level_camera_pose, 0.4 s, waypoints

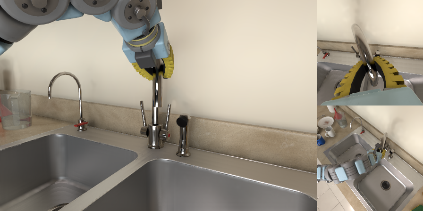R 3 36 548, 25 57 78, 97 -17 -19, 14. Camera 475, 0 20 98, 100 -2 0
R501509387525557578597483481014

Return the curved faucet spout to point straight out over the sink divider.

R513508388512554583598479500011
